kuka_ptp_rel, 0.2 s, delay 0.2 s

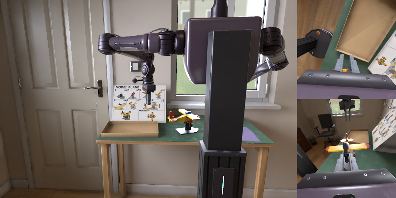R joints 69 37 -104 70 -34 62 -154, 463 -52 184, -34 88 -31, 93 36 -1, 15. L joints 99 82 -114 125 -77 -8 62, 341 338 214, 0 0 -100, 94 35 0, 16. Torso joints 843. Base. Camera -917 232 514, 97 8 -21, 8 -100 -1

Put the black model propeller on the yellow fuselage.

R: PTP_REL {A1 -3.27, A2 -4.94, A3 -1.71, A4 -7.62, A5 2.92, A6 2.21, A7 -0.45}
R: GRIP(0.3)
